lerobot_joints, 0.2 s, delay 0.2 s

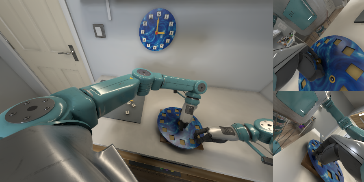R joints 76 15 -72 53 126 -86 -95, 486 -14 46, -24 34 -91, -53 74 41, 0, tips 12 44 120, 23 47 124, 3 52 126. L joints 90 12 -94 53 120 -94 -117, 506 85 30, 1 -1 -100, 91 42 0, 9, tips 16 -31 106, 18 -64 108, 6 -45 62. Torso joints 240. Base. Head 47 41. Camera 154 60 503, 52 55 -65, 73 -68 0
{"right_j1.pos": 75.9, "right_j2.pos": 14.5, "right_j3.pos": -72.0, "right_j4.pos": 53.1, "right_j5.pos": 125.8, "right_j6.pos": -86.4, "right_j7.pos": -94.7, "right_grip.pos": 0, "right_thumb_x.pos": 11.6, "right_thumb_y.pos": 44.0, "right_thumb_z.pos": 120.3, "right_index_x.pos": 23.5, "right_index_y.pos": 46.6, "right_index_z.pos": 124.4, "right_middle_x.pos": 3.0, "right_middle_y.pos": 52.0, "right_middle_z.pos": 126.1, "left_j1.pos": 90.4, "left_j2.pos": 12.2, "left_j3.pos": -94.5, "left_j4.pos": 52.6, "left_j5.pos": 119.7, "left_j6.pos": -94.2, "left_j7.pos": -116.6, "left_grip.pos": 9, "left_thumb_x.pos": 16.3, "left_thumb_y.pos": -30.8, "left_thumb_z.pos": 105.9, "left_index_x.pos": 17.6, "left_index_y.pos": -63.8, "left_index_z.pos": 107.8, "left_middle_x.pos": 6.4, "left_middle_y.pos": -45.0, "left_middle_z.pos": 62.4, "t1.pos": 240.4, "forward.pos": 0.0, "left.pos": 0.0, "turn_left.pos": 0.0, "pan.pos": 46.9, "tilt.pos": 41.0}

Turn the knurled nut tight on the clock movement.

{"right_j1.pos": 75.8, "right_j2.pos": 14.4, "right_j3.pos": -72.2, "right_j4.pos": 52.9, "right_j5.pos": 125.6, "right_j6.pos": -86.4, "right_j7.pos": -94.6, "right_grip.pos": 0, "right_thumb_x.pos": 13.5, "right_thumb_y.pos": 52.9, "right_thumb_z.pos": 117.3, "right_index_x.pos": 22.5, "right_index_y.pos": 42.6, "right_index_z.pos": 122.4, "right_middle_x.pos": 4.1, "right_middle_y.pos": 45.8, "right_middle_z.pos": 123.0, "left_j1.pos": 91.4, "left_j2.pos": 8.4, "left_j3.pos": -97.2, "left_j4.pos": 48.1, "left_j5.pos": 119.3, "left_j6.pos": -99.4, "left_j7.pos": -125.3, "left_grip.pos": 0, "left_thumb_x.pos": 18.3, "left_thumb_y.pos": -32.8, "left_thumb_z.pos": 104.9, "left_index_x.pos": 18.8, "left_index_y.pos": -57.1, "left_index_z.pos": 105.5, "left_middle_x.pos": 6.7, "left_middle_y.pos": -45.0, "left_middle_z.pos": 63.2, "t1.pos": 239.8, "forward.pos": 0.0, "left.pos": 0.2, "turn_left.pos": 0.0, "pan.pos": 46.9, "tilt.pos": 41.0}
